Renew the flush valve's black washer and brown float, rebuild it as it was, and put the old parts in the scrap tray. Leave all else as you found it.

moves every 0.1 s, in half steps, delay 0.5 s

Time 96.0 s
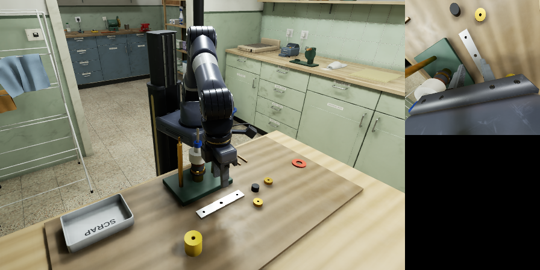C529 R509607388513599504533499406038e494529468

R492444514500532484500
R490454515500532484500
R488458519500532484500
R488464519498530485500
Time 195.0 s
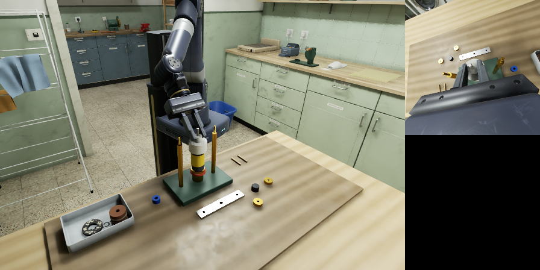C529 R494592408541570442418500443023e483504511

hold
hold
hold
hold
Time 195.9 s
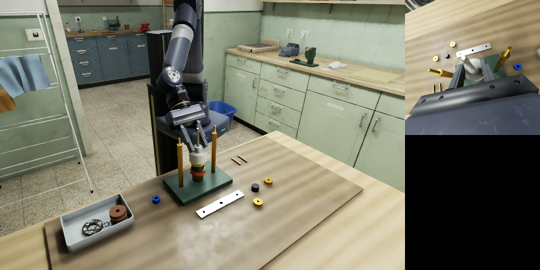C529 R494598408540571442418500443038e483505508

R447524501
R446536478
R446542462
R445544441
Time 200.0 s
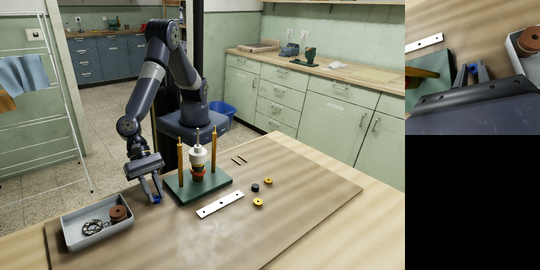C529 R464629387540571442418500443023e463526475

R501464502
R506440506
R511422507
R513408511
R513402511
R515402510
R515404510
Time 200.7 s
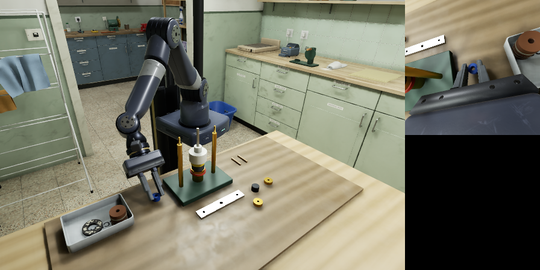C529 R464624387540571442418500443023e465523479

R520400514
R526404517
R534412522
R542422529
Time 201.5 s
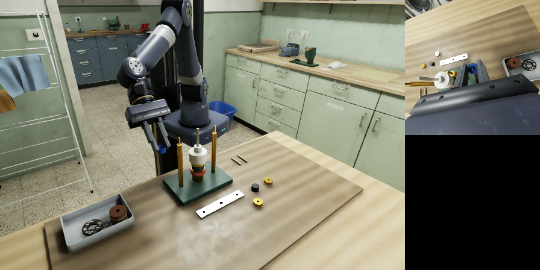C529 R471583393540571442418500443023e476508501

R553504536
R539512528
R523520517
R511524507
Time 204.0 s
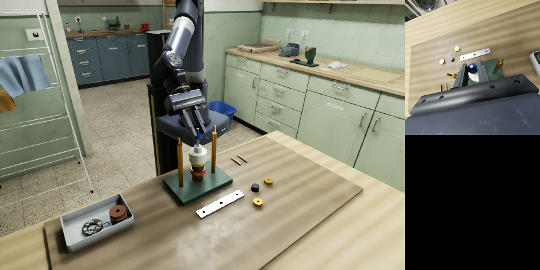C529 R494589408540570442418500443023e484503513

hold
hold
hold
hold
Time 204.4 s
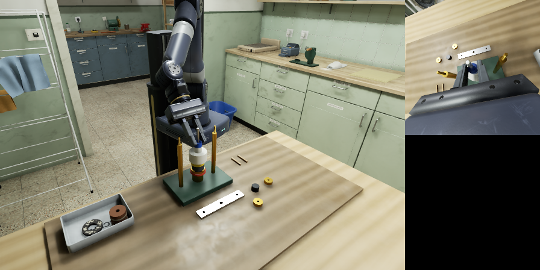C529 R494593408541571442418500443027e483504511

R498482501
R498460501
R500436500
R502422499500498500504
R506430494504492502500
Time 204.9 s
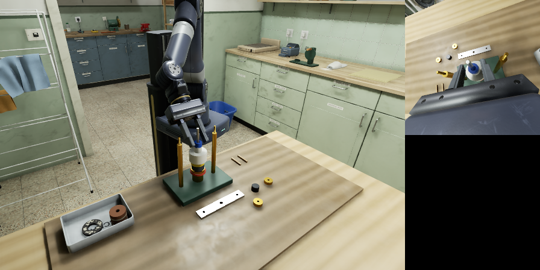C529 R494593408541571442418500443038e483504511

R510448490507484505500
R513472483509474508500
R516486479510470510500
R518496478511468512500
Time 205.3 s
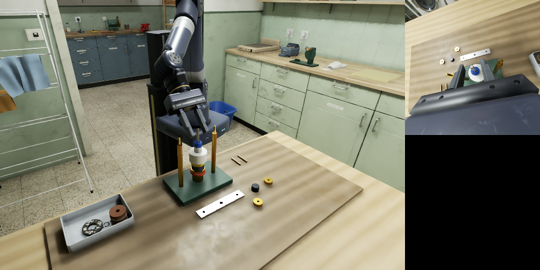C529 R494581408541571442418500442041e484503517

R519502480511468512500
R519502480510466513500
R518502478508466514500
R517504481508468514500
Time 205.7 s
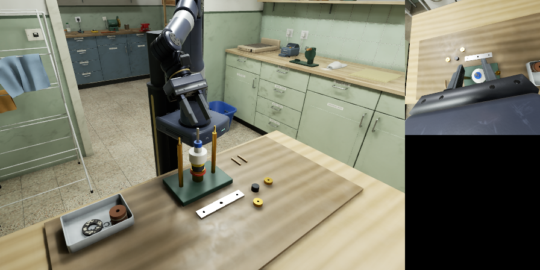C529 R497573404545577455430499429042e484504511

R517506481508468514500
R515510482506468515500
R515514482505468516500
R513520483504468514500
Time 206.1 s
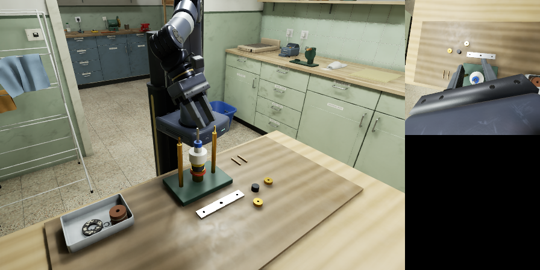C529 R501574400546584472450499414042e484508499

R513524483504468514500
R512530484502468515500
R511534487500468516500
R509540488500466516500
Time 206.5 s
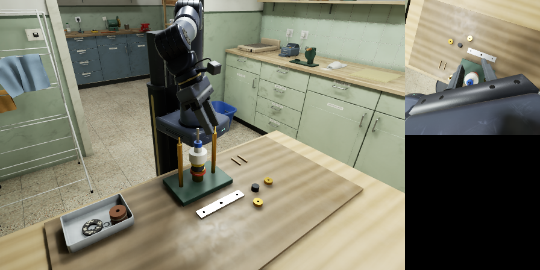C529 R504576395541590488472500404042e485514487

R510546490500468516500
R507554489498468517500
R507558492496468516500
R505564493496468516500
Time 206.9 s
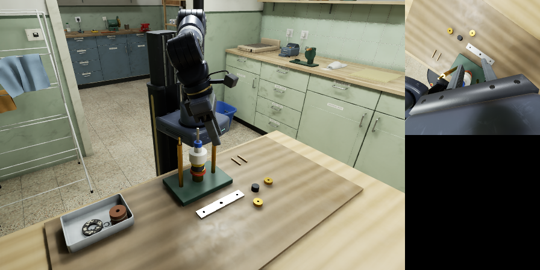C529 R507583392532595499497500400042e488521477

R505568493496468516500
R504570491493468516500
R504570491492466514500
R505570493492468514500
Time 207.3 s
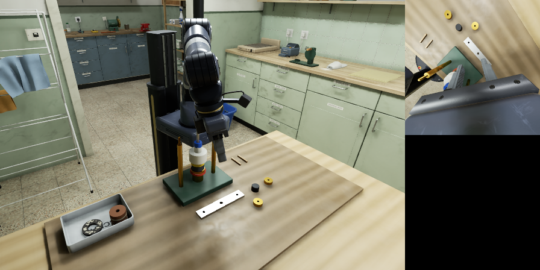C529 R509594389519598504521500402042e492526471

R505568493494472513500
R502554496495482507500
R499538498
R499520503498498501500
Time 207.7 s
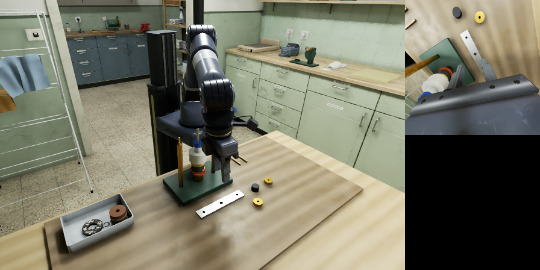C529 R510610387507600503545500411042e496531467

hold
hold
hold
hold
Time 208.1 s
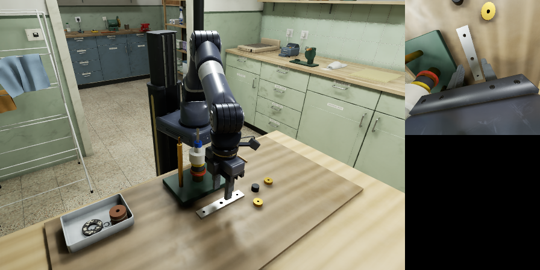C529 R511622386500600500557500418042e499534464

R500508500
R501518502
R499528503
R499532503
R498528501
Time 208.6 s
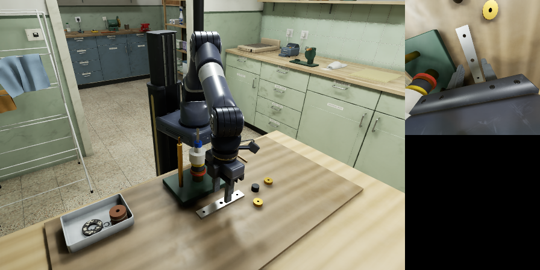C529 R511623386500600500558500418042e499534464

R498518501
hold
R501500502
R501498502500502500477
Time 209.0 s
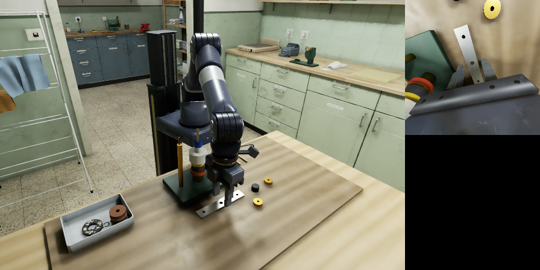C529 R511629386500600500557500418042e499536463

hold
hold
hold
hold
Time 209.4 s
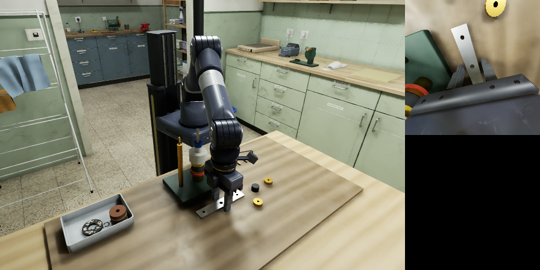C529 R511631386500600500557500418042e499537462

hold
R499482503
R498460504
R493434511
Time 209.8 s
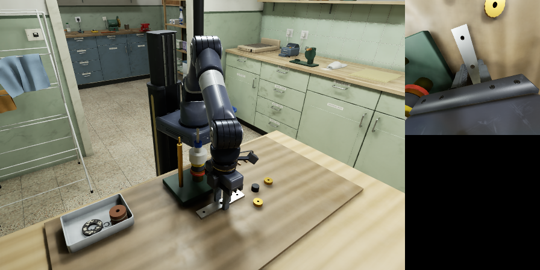C529 R511631386500600500557500418028e499537462

R488414519
R482400522
R482396524
R482398524
R482396524
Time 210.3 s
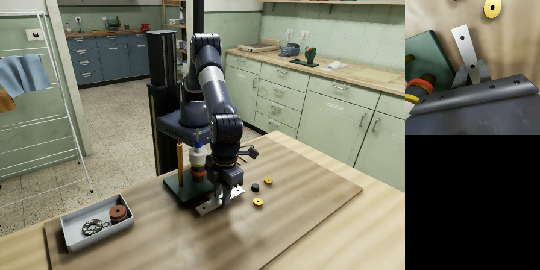C529 R510624387500600500557500418028e499534465

R479398528
R477402532
R474408536
R470424540500498500500
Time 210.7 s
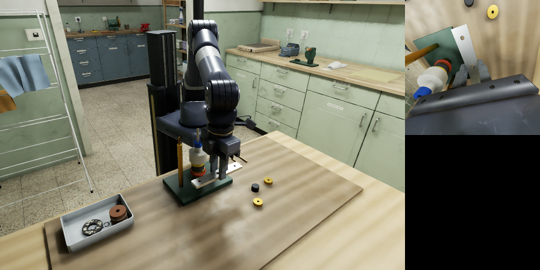C529 R507602391500600500557500418028e496524473

R470452540
R474478538
R474496538
R474508536
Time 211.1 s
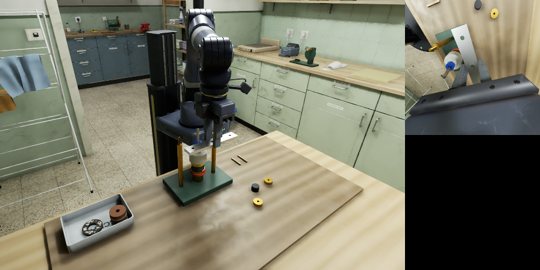C529 R502581398500600500557500418028e493517482

R482520524
R493524511
R498518504
hold
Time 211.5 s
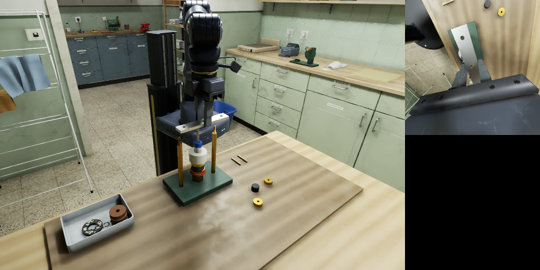C529 R496574406500600500558500418028e490512491

hold
hold
R501506502
R501514502
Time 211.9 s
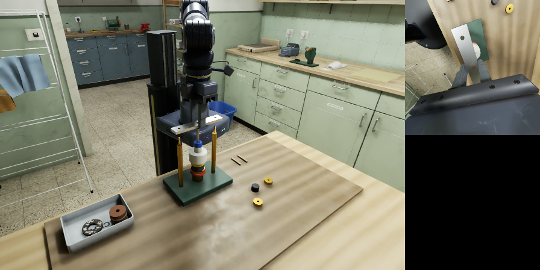C529 R493579409500600500558500418028e490510494

R501518502500502500500
R501518502
R500518500
R498516501
R499510503
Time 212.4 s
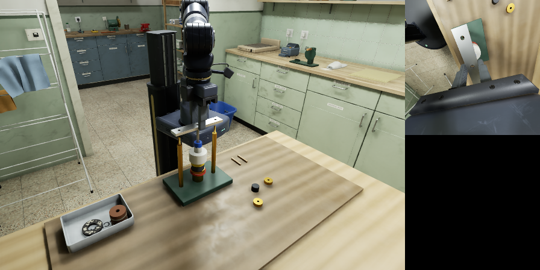C529 R493580409500600500558500418028e490510494

hold
hold
R500506500
R500514500
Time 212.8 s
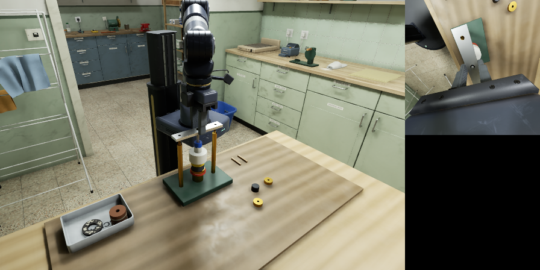C529 R493585409500600500557500418028e490511493

R500518500
R501514502
R499510503
R499506503500500500514
hold
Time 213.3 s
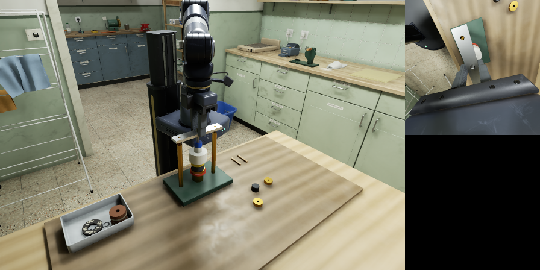C529 R494586409500600500557500418028e490511493

hold
R500498500
hold
hold
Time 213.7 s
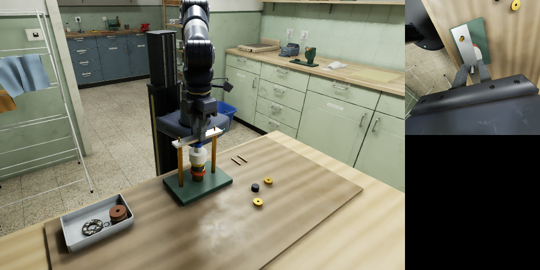C529 R494589409500600500557500418028e490511492

hold
R498480501
R500460500
R503444501500498500500
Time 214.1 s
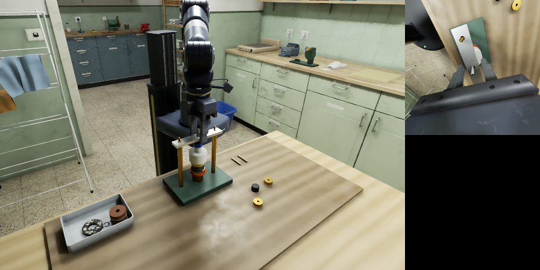C529 R494589410500600500557500418042e490511492

R506438499500494500500
R518450492500488500500
R534470483500478500500
R548488475500470500500
R556498472500466500500
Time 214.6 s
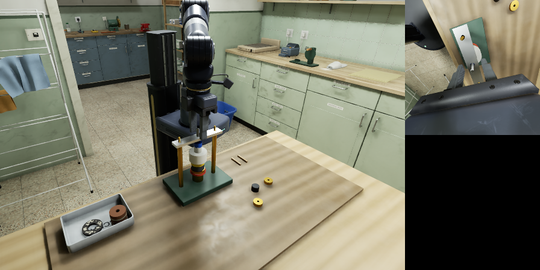C529 R494584409500600500557500418042e490510493

R557508471500464500500
R557516471500462500500
R555528471500462500500
R553540472500464500500
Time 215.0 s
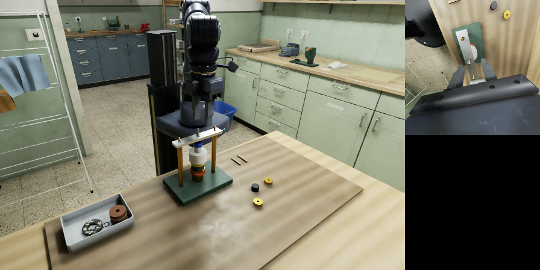C529 R499575407500600500567500426042e492512490

R551552473499464498500
R550564475499462498500
R548574475500464500500
R548582475500464500500
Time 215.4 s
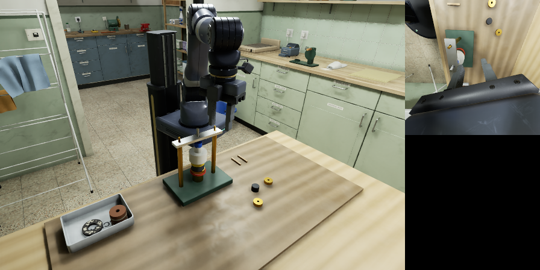C529 R512577400500600500585500447042e498517482

R548588475500464500500
R547590477499464498500
R544586479499466498500
R536578482500470500500
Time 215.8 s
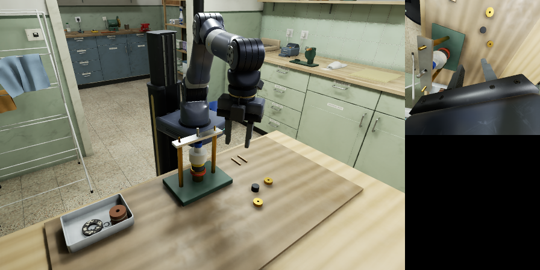C529 R523590394500600500596500473042e503525475

R521562488500482500500
R510540497
R501518502
R498504501
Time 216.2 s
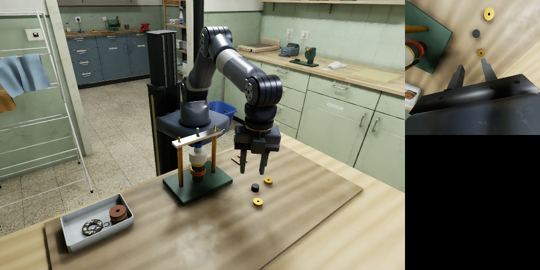C529 R533609388500600500600500500042e510535467

hold
hold
hold
hold
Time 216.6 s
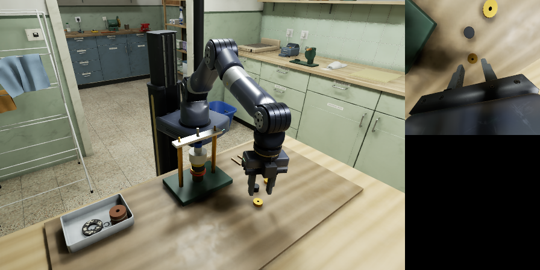C529 R538621386500600500599500511042e512540463

hold
R498498504
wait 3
R498508501
R498520501
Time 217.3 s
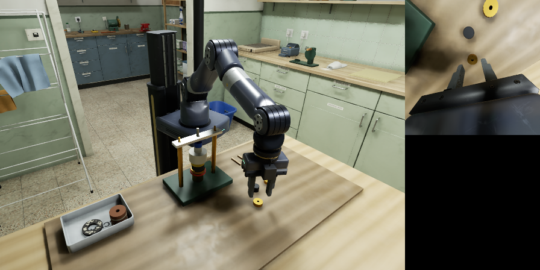C529 R537622386500600500599500511042e512540463

R499532503
R499536503
R499530503
R498518501
hold
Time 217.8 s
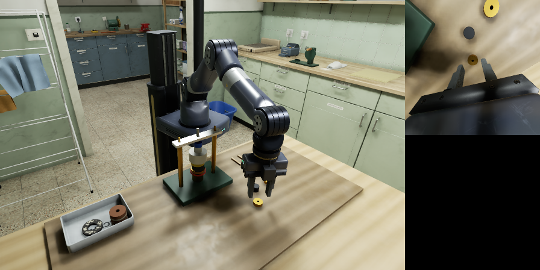C529 R537624386500600500599500511042e512540463

hold
R499498503500498500475
hold
hold
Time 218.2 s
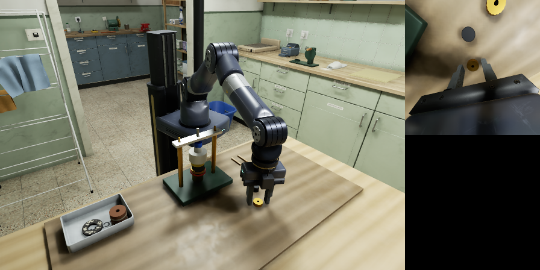C529 R537630386500600500599500511042e512542462

hold
hold
hold
hold
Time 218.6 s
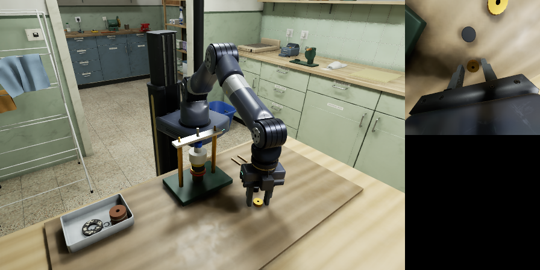C529 R537631386500600500599500511033e512542461

hold
R497482502
R492462502499496498500
R476440507499488498500
R459428512500478500500
R445416516500470500500
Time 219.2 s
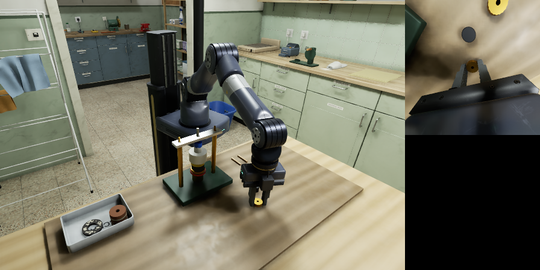C529 R537631386500600500599500511027e512542461

R438412517500468500500
R438412517501468502500
R437412518501466502500
R437412518500466500500
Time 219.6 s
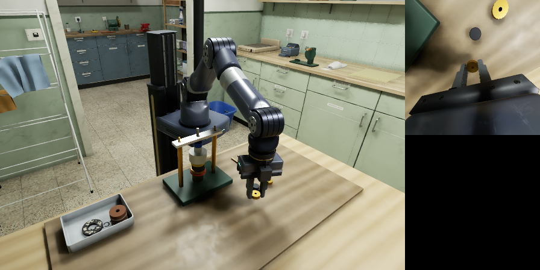C529 R532620387501600500598500520027e509536465

R435412519500466500500
R437416518501466502500
R434418517501464502500
R434426517500464500500
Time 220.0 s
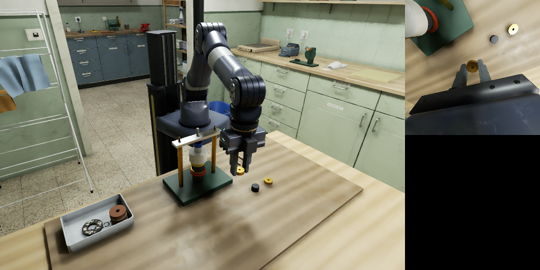C529 R519601391500600500590500544027e501526472

R432434518500464500500
R437450518500464500500
R438468517500466500500
R440484516500468500500
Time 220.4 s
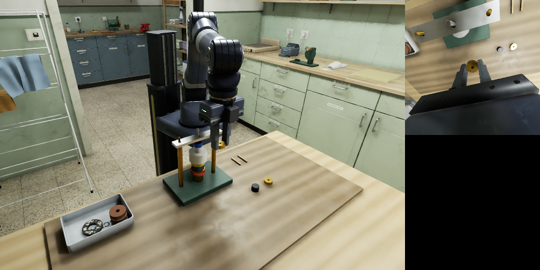C529 R505582395500600500575500566027e495520479

R446496515500470500500
R459504512501476502500
R473508509501484502500
R487506505
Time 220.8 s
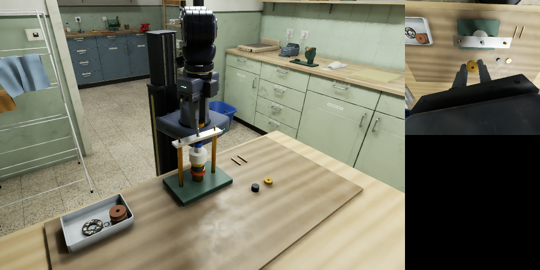C529 R491571398500600500554500584027e489516483

hold
R498498501
hold
hold
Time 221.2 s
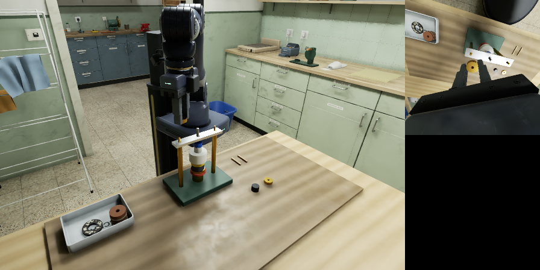C529 R482572401500600500538500592027e486515485

hold
hold
R501500502
hold
R501500502
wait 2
R501514502
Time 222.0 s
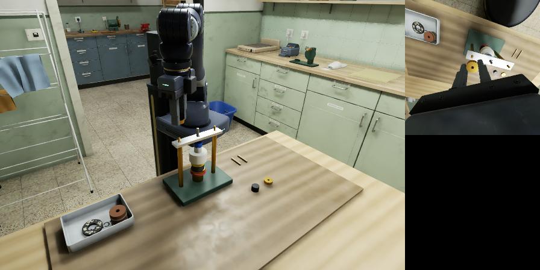C529 R481572401500600500538500592027e485515485

R498532501
R498542501
R498544501
R498534501
R498524501
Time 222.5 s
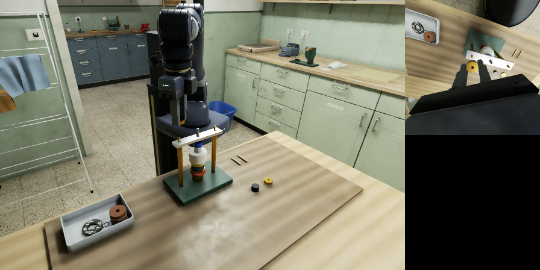C529 R481573401500600500538500592027e485515485

R501516502
R501514502
R501508502
hold
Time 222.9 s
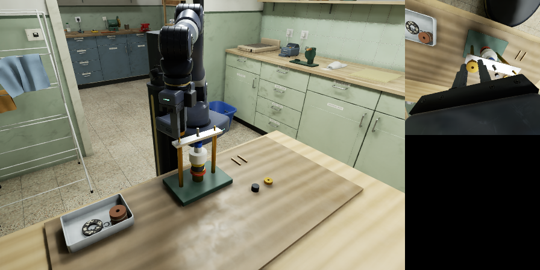C529 R481582401500600501538500592027e485515485

hold
R501502502499544498500
R501502502499590498500
R501502502500610500500
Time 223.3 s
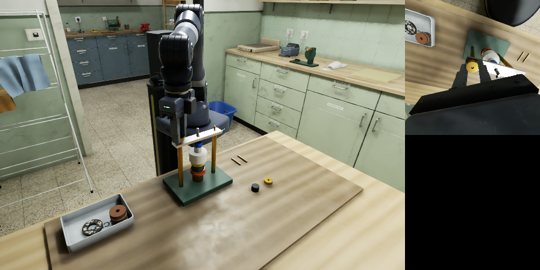C529 R480585401500600500538500592026e485515484

R501502502500610500500
R501502502500610500500
R503502501500610500500
R503502501500610500500
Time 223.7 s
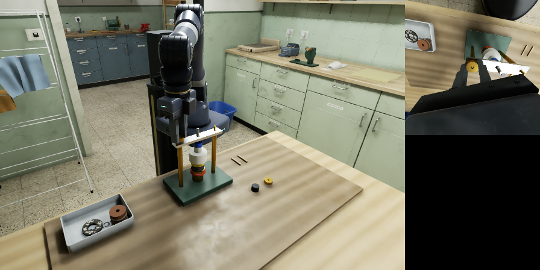C529 R480585401500600500565500576026e485515485

R503502501500610500500
R503502501500610500500
R503502501500610500500
R503502501500610500500
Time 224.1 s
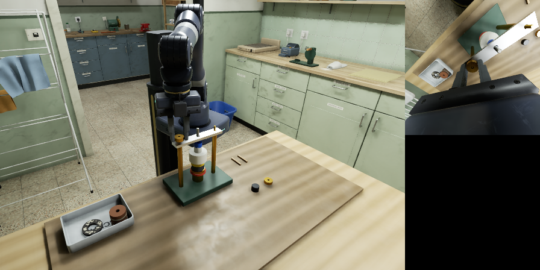C529 R480585401500600500600500503026e485515485

R503502501500610500500
R503502501500610500500
R503502501500612500500
R502502499500610500500
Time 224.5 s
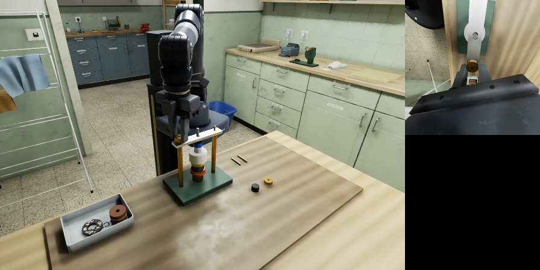C529 R480585401500600500570500429026e485515485

R502502499500610500500
R502502499500610500500
R502502499500612500500
R502502499500610500500
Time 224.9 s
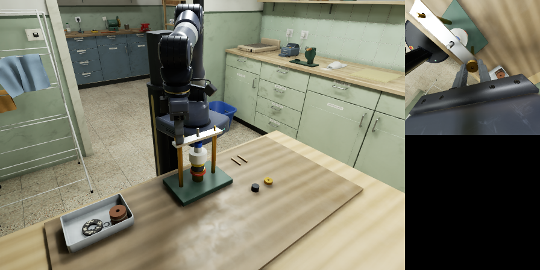C529 R480585401500600500495500400026e485515485

R502502499500602500500
R502502499500566500500
R502502499500522500512
R502502499500464500500
